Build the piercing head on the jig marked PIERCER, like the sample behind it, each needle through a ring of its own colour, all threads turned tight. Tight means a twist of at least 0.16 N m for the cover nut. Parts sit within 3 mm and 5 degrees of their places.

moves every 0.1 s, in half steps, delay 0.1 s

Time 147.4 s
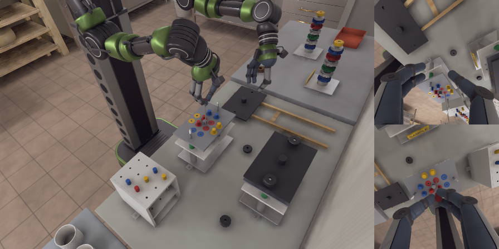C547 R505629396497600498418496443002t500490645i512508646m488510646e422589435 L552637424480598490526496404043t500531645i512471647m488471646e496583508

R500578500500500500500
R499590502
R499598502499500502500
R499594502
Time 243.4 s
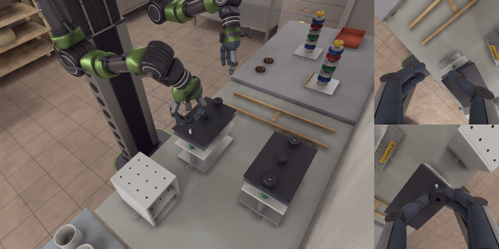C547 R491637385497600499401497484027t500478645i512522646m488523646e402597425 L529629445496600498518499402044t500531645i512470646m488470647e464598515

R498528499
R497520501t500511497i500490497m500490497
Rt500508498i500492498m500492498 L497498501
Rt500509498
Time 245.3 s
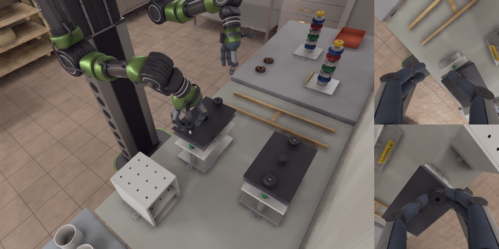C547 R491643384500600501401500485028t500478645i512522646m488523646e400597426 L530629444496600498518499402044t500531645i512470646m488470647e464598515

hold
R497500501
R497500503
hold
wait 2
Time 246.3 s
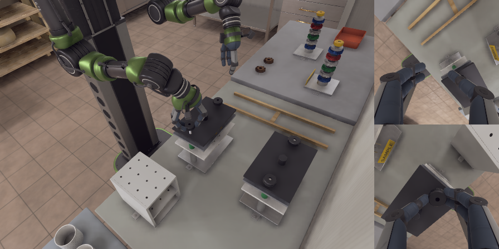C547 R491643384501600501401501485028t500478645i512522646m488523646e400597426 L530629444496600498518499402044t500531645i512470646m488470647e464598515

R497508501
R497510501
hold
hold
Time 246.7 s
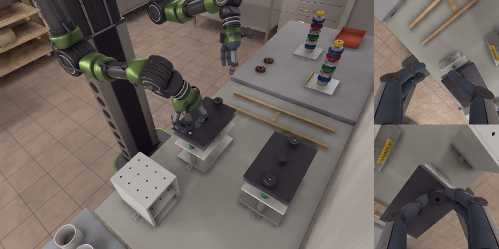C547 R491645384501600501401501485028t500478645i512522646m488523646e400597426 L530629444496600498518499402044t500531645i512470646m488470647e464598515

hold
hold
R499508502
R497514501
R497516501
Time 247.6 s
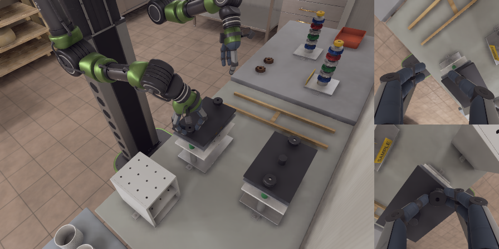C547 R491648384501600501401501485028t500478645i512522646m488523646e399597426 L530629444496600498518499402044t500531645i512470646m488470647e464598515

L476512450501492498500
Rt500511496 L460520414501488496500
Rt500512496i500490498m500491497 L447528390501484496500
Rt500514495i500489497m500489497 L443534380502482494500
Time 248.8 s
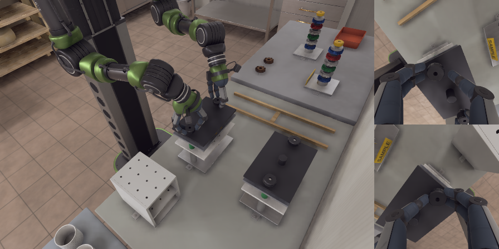C547 R491648384501600501401501485027t500478645i512522646m488523646e399597426 L517647417500600500532500405044t500531645i512470646m488470647e467597508

hold
hold
R499498504499500502500 L499500502500502500500t500497500i500504500m500504500
R499498504499502502500 L499502502501504498500t500496500m500505500
R499500504 Li500504500m500505500
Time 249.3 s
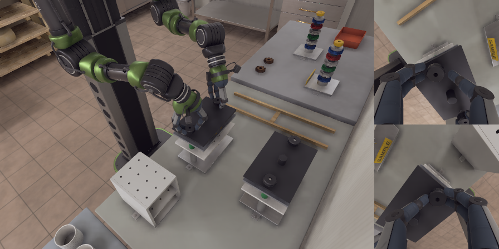C547 R491648384500600501401500485027t500478645i512522646m488523646e400597426 L517648417500600500531500405041t500530645i512472646m488471647e467597508

R499502504500510500500 L499502502500510500500t500496500i500504500m500505500
R497502503500544500500 L499502504500544500500t500496500i500504500m500505500
R497502501500580500500t500510497i500492498m500492498 L499502504500586500500i500504500
R497500501500578500500t500504499i500497499m500497499 L497500501498622499500t500499500i500501500m500501500
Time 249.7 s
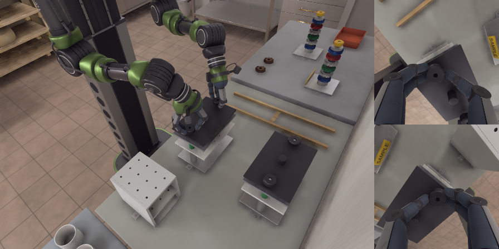C547 R491648384500600501400500491027t500478645i512522646m488523646e399598426 L517648417500600501525501403032t500526645i512476646m488477647e468597508

R499498502499546497500t500499500i500501500m500501500 L497498501498642499500t500492498i500505499m500506498
R499498504499484497500t500499500i500503500m500503500 L498498499496650499500t500487496i500508498m500509497
R499498504498426499500t500497500i500503500m500503500 L498496499496650500500t500484495i500510497m500511497
R499498504499382502500i500503500m500503500 L497496501497652501500t500483493i500511496m500512496
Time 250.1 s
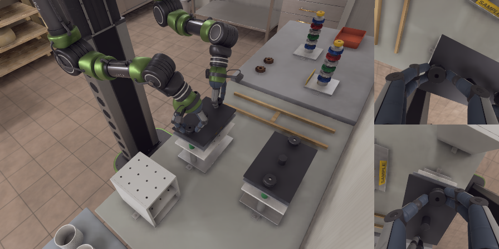C547 R491648384500600500401500515031t500476645i512524646m488524646e398598427 L517649418501600501449501414027t500524645i512479646m488479646e474596501

R499498502500360500500m500501500 L497496501497650501500t500485495i500510497m500511497
R502496501501350498500 L499494502499614502500t500494499i500504499m500505499
R502496501501346498500m500499500 L499492502499566502500t500501500i500499500m500499500
R501496503501344498500 L499494502499492502500t500503500i500498500m500498500
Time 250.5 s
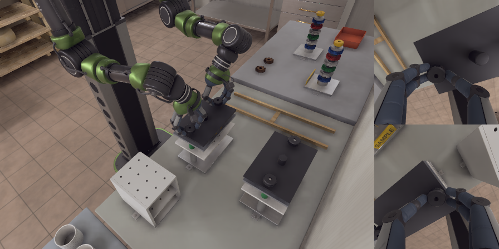C547 R490648385498600500411498455036t500473645i512526646m488526646e403597424 L517649418501600499406500465027t500523645i512479646m488479646e480594493

R499496502501348498500t500502500i500498500m500499501 L500494500500426500500t500503500i500497500m500497500
R499496504503384499500t500504500i500495500m500496501 L499498502500380500500
R499496504503434499500t500504500 L497498501500358500500
R499496504502508501500t500504499i500498499m500497499 L497498501499350502500i500499500m500499500
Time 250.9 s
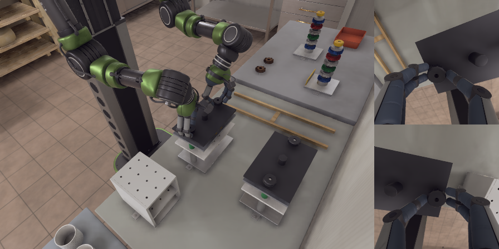C547 R491648385500600498470498405033t500475645i512524646m488525647e413595417 L517648418501600499415500447033t500527645i512476646m488476646e478594496

R499498502500574500500t500512496i500492498m500492497 L497498501499348502500i500499500m500498500
R500498500500618500500t500517493i500488496m500487495 L498498499497348501500t500499500i500499500
R500498500501638498500t500518493i500487496m500487496 L498496499498352499500i500501500m500501500
R498498499501646498500m500487496 L499496497496384499500t500501500m500501500
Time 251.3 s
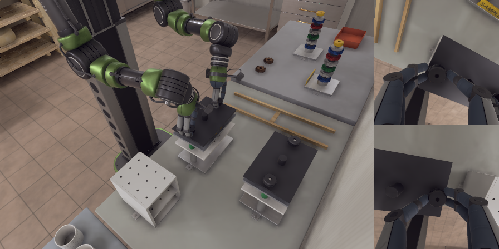C547 R491648385499600499444498417027t500478644i512522646m488522646e409596420 L517648418500600502490502400035t500527645i512475646m488475646e469597506

R498496499501652498500t500519492i500485495m500485495 L499496497496432499500t500492498i500505499m500506499
R498496499501652496500 L496498499496500499500t500482494i500513496m500513496
R497496501500652496500t500519493m500486496 L496500500498564499500t500473489i500520493m500520493
R499496502500620496500t500509497i500493498m500493498 L496500500498612499500t500480492i500515495m500517494
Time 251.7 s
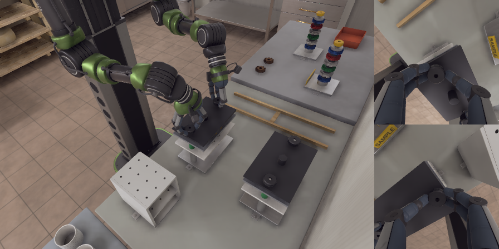C547 R491648384498600500402498482026t500478644i512521646m488521646e400597426 L517648418500600500523500403027t500523644i512479645m488478646e468597508

R499496502t500500501i500501500m500501500 L495498502498638499500t500479492i500515495m500518494
R499496502500508496500t500499500i500502500m500502500 L495498502498648499500t500477490i500517494m500520493
R499498502499442497500t500498500i500503500m500503500 L497498503497652501500t500475490i500518494m500520493
R499498504498394499500 L497498503497652501500
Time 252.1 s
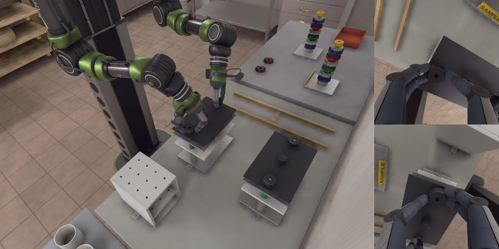C547 R491648384500600501402499521030t500476645i512522646m488523646e397598428 L517648417501600501464501407026t500522644i512480645m488479645e472597504

R499498504498364499500 L497498503497654501500
R500496504498352499500 L497498503499628502500t500487496i500509497m500510497
R501496503501348498500 L497498503499584502500t500500499i500500499m500501500
R501496503501346498500t500501499 L499498504501516503500t500501500i500498500m500499500
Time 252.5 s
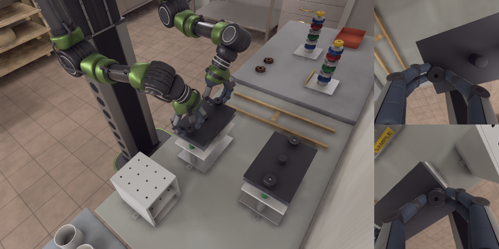C547 R490648385498600499413498451034t500474645i512524646m488525646e405597422 L517648417502600498406501466026t500523644i512480645m488479646e480593493

R499496502501346498500 L499498504501446503500t500502500i500498500m500498500
R499496504503370499500 L499498504501394503500
R499496504502414501500 L499498502499364502500
R499496504502456501500 L497498501499352502500
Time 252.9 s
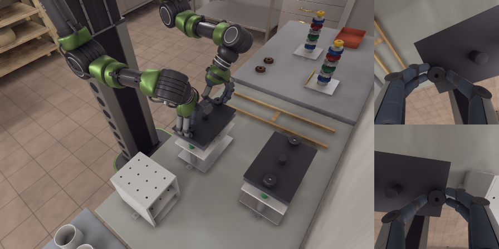C547 R491648385500600498465498406033t500474644i512524646m488525646e413595417 L517648418501600500412501452032t500526644i512478645m488477646e479594495

Rt500499501i500501500m500501500 L498498499497348501500t500499500
Ri500502500 L498496499498348499500
Rm500501500 L500496500498350499500t500498499
Rt500499500m500501500 L501496498496372499500t500498499
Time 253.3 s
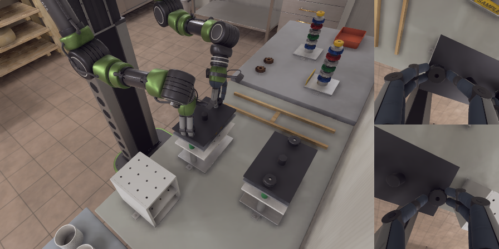C547 R491647385500600499484499401035t500474645i512525646m488525646e416594415 L517648418500600502484502401032t500526644i512478645m488476646e469597506

Rt500499500 L499496497496414500500
hold
Ri500501501 L498498499498482499500
hold
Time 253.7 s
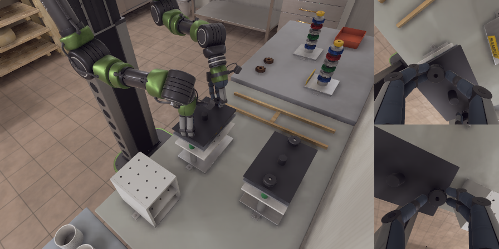C547 R491647385500600499484499401036t500473645i512526646m488526646e416594415 L517648418500600500530500405031t500525643i512477645m488476646e467597508

Lt500500501
Li500501500
hold
Rt500504501i500494500m500496501 Lt500498502i500498501m500499501
R497500501502504501500 L497500501500504500500t500498501m500498501
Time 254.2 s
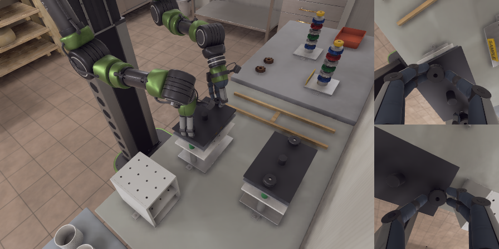C547 R491648385500600499484499401037t500473645i512527647m488526646e416594415 L517648417500600500532500405031t500525644i512477646m488476646e467597508

R498500499502524501500t500504500m500495500 L497500503500524500500t500499500i500501500m500501500
R498500499503564499500t500505498i500495498m500496498 L497500503500564500500t500492497i500508498m500508498
R500500500501604498500t500511496i500492497m500492497 L497500503500604500500t500486495i500512497m500513497
R499500502501634498500t500514495i500491497m500491497 L495498502500632500500t500485494i500512496m500512496
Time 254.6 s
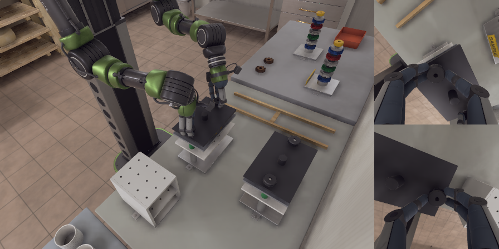C547 R491648385499600500467500406029t500476645i512521646m488522646e412595417 L517648418500600501515501401028t500523645i512478646m488477646e468597507

R499498502501646498500t500516494i500489497m500489497 L495498502498646499500t500483493i500512496m500512496
R499498502501652498500t500519493i500487496m500487496 L496498500497654501500t500481492i500513496m500513496
R500498500501652498500 L497498503497656501500t500479491i500514495m500514495
R498496499499652497500t500519493i500486496m500487496 L497496503497654501500t500477490i500516494m500516494
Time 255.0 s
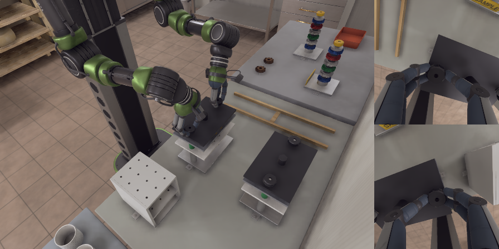C547 R491648385499600500415499447026t500477645i512521646m488521646e404597423 L517648418501600501451501413026t500522644i512480645m488479646e473596502

R500496500499636497500t500513496i500491498m500491498 L497496503499636502500t500485495i500511497m500511497
R500496500498592495500t500503499i500498499m500498499 L497496503499594502500t500497499i500503499m500503499
R499496502499536497500t500499500i500501500m500501500 L499496504501536503500t500501500i500499500m500499500
R499498502499466497500t500498500i500502500m500502500 L499496502501466503500t500502500i500498500m500498500
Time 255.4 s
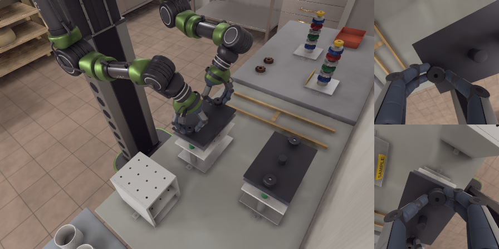C547 R491648384500600501402500521028t500477645i512522646m488522646e397598428 L517648418501600498404500472028t500523644i512479646m488478646e481593492

R499498504498410499500t500497500i500502500m500502500 L499498502502410501500t500502500
R499498504498374499500 L499498502500374500500t500501500i500499500
R499498502500356500500 L499498502500356500500
R501498503501348498500 L499498502497350501500
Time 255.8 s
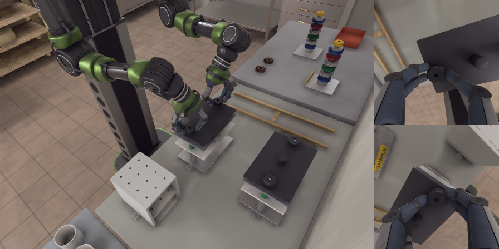C547 R490648385499600500403499478034t500473645i512524646m488524646e401597425 L517648418501600500425501434032t500526644i512477646m488476646e476595499

R502496501501346498500 L498498499497348501500
R502496501501346498500t500501500 L498498499497350501500
R499496502503356499500t500503500i500497500m500497500 L498498499497358501500t500502501i500502501m500502501
R499496502503398499500 L499496497496398499500t500498500i500501500m500501500
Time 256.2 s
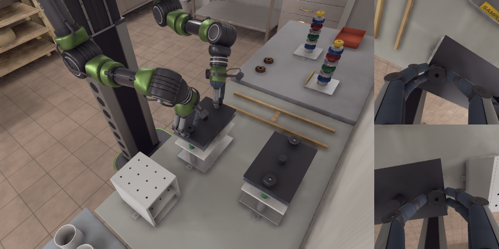C547 R491648385499600499441499419034t500473645i512524646m488524646e409596419 L517648418500600502486502401033t500526644i512477646m488476646e470597505

R499498504503450499500t500501500i500498500m500499500 L499498497496450499500t500489497i500508498m500508498
R499498504502522501500t500510497i500492498m500493498 L497498501496522499500t500478493i500516495m500516495
R499498502502580501500t500520492i500484494m500485495 L496498500498580499500t500474489i500520492m500521492
R499498502502622501500t500525489i500480492m500480492 L496498500500622500500t500476490
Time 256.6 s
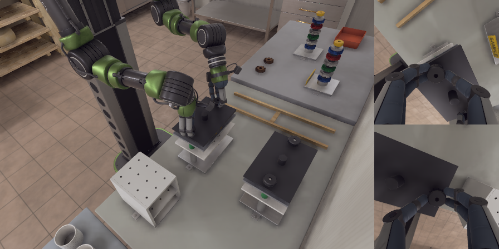C547 R491648385500600500476500403029t500476645i512522646m488522646e414594416 L517648418500600500524500403027t500523644i512479646m488478646e467597508

R499498502500642500500t500523490m500481493 L496498500498642499500i500520493m500520493
R497498501501650498500t500524490i500480493m500480493 L495498502498652499500i500519493
R497496501501654498500 L495496502497654501500m500519493
R497496501499652497500 L497496503497654501500t500477491i500518494
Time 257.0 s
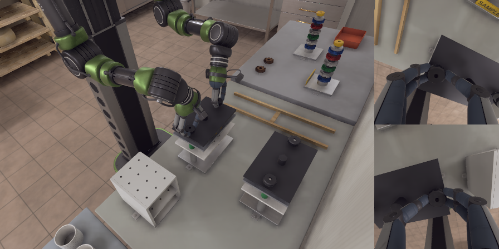C547 R491648385499600500420499440026t500478644i512520646m488521646e406597422 L517648418501600501458501409026t500522644i512480646m488479646e472596503

R499496502499648497500t500520492i500484494m500484494 L497496503499648502500t500480493i500515495m500516495
R499496502498610495500t500509497i500493498m500493498 L497496503499612502500t500492497i500507498m500507498
R499496502498562495500t500499500i500501500m500501500 L497496503499564502500t500501500i500499500m500499500
R499496502499492497500t500498500i500502500m500502500 L497498501499492502500t500502500i500498500m500498500
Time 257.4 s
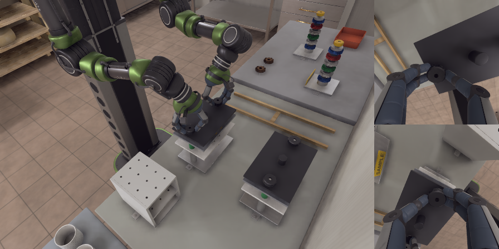C547 R491648384499600501401499513026t500477644i512520646m488520646e398598427 L517648418501600499406501465026t500523644i512480646m488479646e480594493

R499498502498432499500t500498500i500502500m500502500 L499498502499430502500t500502500i500498500m500498500
R499498502498386499500 L499498502502384501500
R499498502499362497500 L499498502499360502500
R501498503501350498500 L499498502499352502500
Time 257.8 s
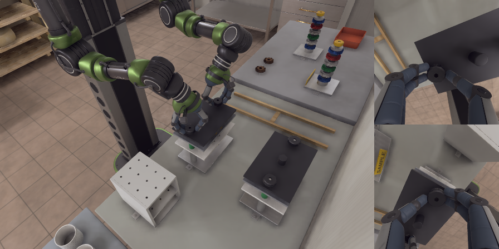C547 R491648385499600500401499485032t500474644i512523646m488523646e400597425 L517648418501600500420501440032t500526644i512477646m488476646e477595498

R501498503501346498500 L498498499497348501500
R501496503501346498500 L498498499497348501500
R500496500503350499500t500501500 L498498499498350499500
R499496502503378499500 L499496497496380499500
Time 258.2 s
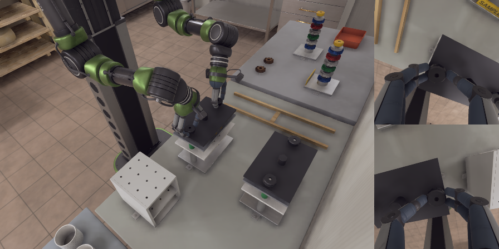C547 R491648385500600499443499418032t500474644i512523646m488523646e411595418 L517648418500600502488502401033t500526644i512477646m488476646e469597506

R499496502502422501500 L499496497496424499500
R499496504502462501500
L497498501498486499500t500499500i500498500m500499500
Rt500501500
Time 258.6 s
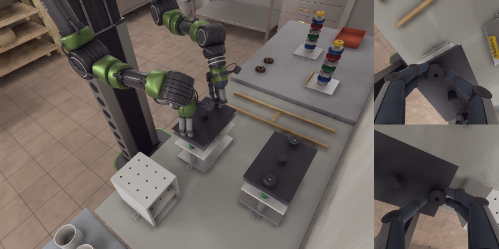C547 R491648385500600500482500402032t500474644i512523646m488523646e415594415 L517648418500600500530500404032t500526644i512477646m488476646e467597508

Rt500502500
Lt500501501i500499500m500499500
Rt500499501i500501501m500500501 Lt500502501
R499500502500502500500t500503500i500496499m500497499 L499498502500502500500t500498501i500504500m500504500
R497500501500504500500t500514496i500488497m500488497 L499498502500504500500t500497501
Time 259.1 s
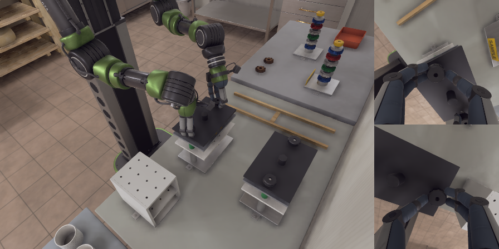C547 R491648385500600500484500401032t500475645i512524647m488524646e416594415 L517648417500600500532500405034t500526645i512475646m488475646e467597509

R497500501498532499500t500524490i500480493m500480493 L499498502500532500500t500496500
R498500499498574499500t500525489i500479492m500479492 L497500501500572500500t500493498i500505499m500505499
R500500500500612500500m500480493 L497500501500612500500t500483493i500512496m500512496
R498498499500638500500t500523491i500481494m500481494 L497500501500636500500t500477490i500517494m500517494
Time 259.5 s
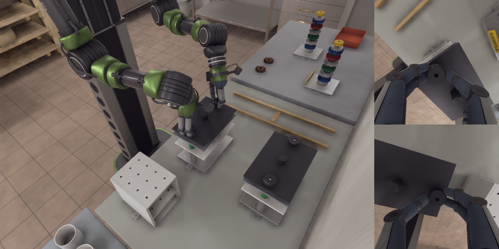C547 R491648385499600500456499410026t500478644i512521646m488521646e412595417 L517648418500600501503501400027t500523645i512479646m488479646e469597507

R498498499501648498500t500522491m500482494 L497498501498648499500t500480492i500514495m500514495
R498498499501654498500i500482494 L497498501498654499500t500480492i500514495m500515495
R498498499501654498500t500521492i500483494m500484494 L497498501497654501500
R498498499499652497500t500520493i500484495m500485495 L497496501497654501500
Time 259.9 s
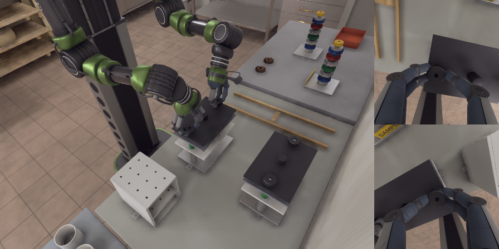C547 R491648384498600501405498469026t500478644i512520646m488520646e402597424 L517648418502600500431501428026t500523644i512480646m488479646e476595499

R500498500500628496500t500511496i500491497m500491497 L497496503499630502500t500489497i500508498m500508498
R499498502498584495500t500501500i500499500m500499500 L499496502499586502500t500499500i500501500m500501500
R499498502500522496500t500499500i500501500m500501500 L499496502499522502500t500501500i500499500m500499500
R499500502498454499500t500498500i500503500m500503500 L499498502501454503500t500502500i500498500m500498500
